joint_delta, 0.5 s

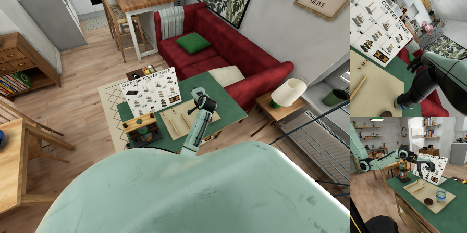R joints 62 12 100 23 -66 -45, 438 -496 212, 11 -31 -95, 91 -34 22, 88, tips 20 2 149, 31 110 150, 8 110 150, -13 49 80. Torso joints 839. Camera 84 -40 953, 40 -30 -86, -60 -80 0

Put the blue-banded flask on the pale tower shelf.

R584626232627575424500t500499500i500500500m500500500r500500500
